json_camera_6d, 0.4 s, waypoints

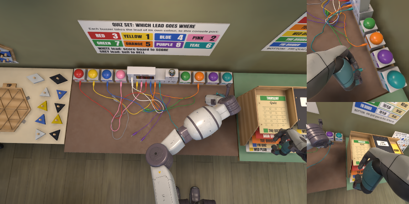R 565 199 875, -26 40 88, 49 -73 48, 10, tips 24 37 133, 26 80 135, 9 54 92. L 407 -38 1190, 53 -20 82, 83 -8 -55, 0, tips 26 -43 133, 27 -69 136, 9 -56 78. Base. Camera 1236, 1 -22 -98
{"right": {"position": [0.565, 0.199, 0.875], "rotation": [-0.830, -0.557, 0.008, 0.492, -0.728, 0.477], "gripper": 0.010, "thumb": [0.024, 0.037, 0.133], "index": [0.026, 0.080, 0.135], "middle": [0.009, 0.054, 0.092]}, "left": {"position": [0.407, -0.038, 1.190], "rotation": [-0.176, -0.977, -0.119, 0.829, -0.082, -0.553], "gripper": 0.000, "thumb": [0.026, -0.043, 0.133], "index": [0.027, -0.069, 0.136], "middle": [0.009, -0.056, 0.078]}, "base": [0.000, 0.000, 0.000]}

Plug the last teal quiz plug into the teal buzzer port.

{"right": {"position": [0.575, 0.186, 0.878], "rotation": [-0.838, -0.546, -0.003, 0.487, -0.750, 0.447], "gripper": 0.010, "thumb": [0.024, 0.037, 0.133], "index": [0.026, 0.080, 0.135], "middle": [0.009, 0.055, 0.092]}, "left": {"position": [0.473, -0.041, 1.217], "rotation": [-0.200, -0.972, -0.127, 0.856, -0.110, -0.505], "gripper": 0.000, "thumb": [0.026, -0.049, 0.131], "index": [0.028, -0.063, 0.133], "middle": [0.009, -0.056, 0.078]}, "base": [0.000, 0.000, 0.000]}
